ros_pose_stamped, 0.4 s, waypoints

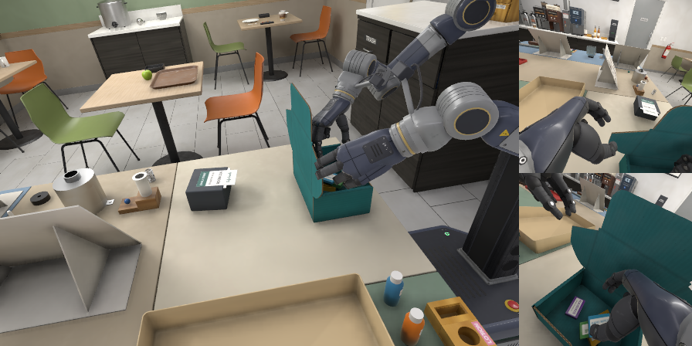R 559 -1 925, -2 27 -96, 97 22 4, 67, tips 15 6 125, 24 87 125, 7 88 125, -10 40 66, -22 39 59. L 630 197 1017, 23 -67 -71, -94 -33 0, 36, tips 15 -21 125, 24 -72 125, 6 -72 125, -10 -40 66, -21 -40 59. Base. Camera 815 682 1363, -6 -82 -57, -98 15 -11
right_pose: {position: {x: 0.5594, y: -0.0014, z: 0.9252}, orientation: {x: -0.617, y: -0.775, z: -0.100, w: 0.092}}
right_gripper: {position: 0.0670}
right_thumb: {thumb_x: 0.0151, thumb_y: 0.0059, thumb_z: 0.1246}
right_index: {index_x: 0.0235, index_y: 0.0874, index_z: 0.1255}
right_middle: {middle_x: 0.0065, middle_y: 0.0884, middle_z: 0.1249}
right_ring: {ring_x: -0.0099, ring_y: 0.0399, ring_z: 0.0656}
right_little: {little_x: -0.0216, little_y: 0.0388, little_z: 0.0595}
left_pose: {position: {x: 0.6305, y: 0.1970, z: 1.0168}, orientation: {x: 0.754, y: -0.535, z: 0.311, w: 0.221}}
left_gripper: {position: 0.0358}
left_thumb: {thumb_x: 0.0149, thumb_y: -0.0214, thumb_z: 0.1246}
left_index: {index_x: 0.0237, index_y: -0.0721, index_z: 0.1251}
left_middle: {middle_x: 0.0063, middle_y: -0.0722, middle_z: 0.1254}
left_ring: {ring_x: -0.0097, ring_y: -0.0402, ring_z: 0.0660}
left_little: {little_x: -0.0211, little_y: -0.0395, little_z: 0.0590}
base: {forward: 0.0000, left: 0.0000, turn_left: 0.000}

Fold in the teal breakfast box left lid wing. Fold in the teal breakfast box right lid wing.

right_pose: {position: {x: 0.5393, y: -0.1388, z: 0.9962}, orientation: {x: -0.641, y: -0.735, z: -0.166, w: 0.144}}
right_gripper: {position: 0.0668}
right_thumb: {thumb_x: 0.0150, thumb_y: 0.0057, thumb_z: 0.1246}
right_index: {index_x: 0.0235, index_y: 0.0876, index_z: 0.1255}
right_middle: {middle_x: 0.0066, middle_y: 0.0882, middle_z: 0.1249}
right_ring: {ring_x: -0.0100, ring_y: 0.0400, ring_z: 0.0658}
right_little: {little_x: -0.0211, little_y: 0.0389, little_z: 0.0590}
left_pose: {position: {x: 0.6310, y: 0.1966, z: 1.0163}, orientation: {x: 0.755, y: -0.532, z: 0.314, w: 0.220}}
left_gripper: {position: 0.0352}
left_thumb: {thumb_x: 0.0149, thumb_y: -0.0215, thumb_z: 0.1247}
left_index: {index_x: 0.0236, index_y: -0.0716, index_z: 0.1251}
left_middle: {middle_x: 0.0063, middle_y: -0.0715, middle_z: 0.1250}
left_ring: {ring_x: -0.0098, ring_y: -0.0410, ring_z: 0.0662}
left_little: {little_x: -0.0208, little_y: -0.0396, little_z: 0.0590}
